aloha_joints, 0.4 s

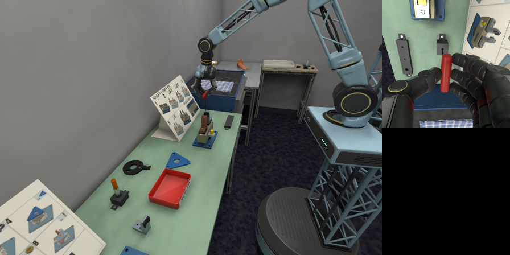R joints 18 28 3 98 -6 50 -4, 723 -206 1082, 6 -8 -99, 99 -14 7, 12, tips 0 -19 175, 30 17 178, 0 17 177, -30 16 178. Torso joints 530. Camera 573 858 1511, 19 -82 -53, -98 -20 -4
[0.316, 0.487, 0.051, 1.707, -0.107, 0.869, -0.066, 0.08, 0.000, -0.019, 0.175, 0.030, 0.017, 0.178, 0.000, 0.017, 0.177, -0.030, 0.016, 0.178, 0.530]

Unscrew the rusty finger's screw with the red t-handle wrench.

[0.271, 0.468, 0.024, 1.704, -0.100, 0.899, 0.057, 0.00, 0.000, 0.003, 0.165, 0.030, 0.005, 0.173, 0.000, 0.004, 0.173, -0.030, 0.004, 0.173, 0.530]
